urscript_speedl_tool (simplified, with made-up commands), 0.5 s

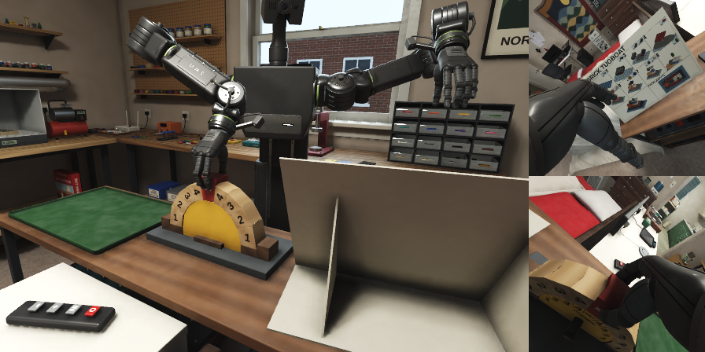R -110 192 641, 0 100 -1, -47 0 -88, 40, tips 13 13 104, 20 65 106, 5 65 105, -9 36 47, -18 35 43. L 378 11 649, 0 100 0, 25 0 97, 81, tips 13 10 103, 18 -89 104, 3 -90 105, -11 -90 102, -24 -88 86. Base. Camera 353, 0 27 96, 100 -2 0

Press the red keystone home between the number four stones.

right: speedl(in_tool([-0.001, 0.001, 0.006, 0.00, 0.00, 0.00]), a=5)
right: rq_move(177)
right: set_thumb([-0.002, -0.001, 0.002])
right: set_index([0.000, 0.000, 0.000])
right: set_middle([0.000, 0.000, 0.000])
right: set_ring([0.000, 0.000, 0.000])
right: set_little([0.000, 0.000, 0.000])
left: speedl(in_tool([0.000, 0.000, 0.000, 0.00, 0.00, 0.00]), a=5)
left: rq_move(0)
left: set_thumb([0.000, 0.000, 0.000])
left: set_index([0.000, 0.000, 0.000])
left: set_middle([0.000, 0.000, 0.000])
left: set_ring([0.000, 0.000, 0.000])
left: set_little([0.000, 0.000, 0.000])
set_base([0.000, 0.000, 0.000])
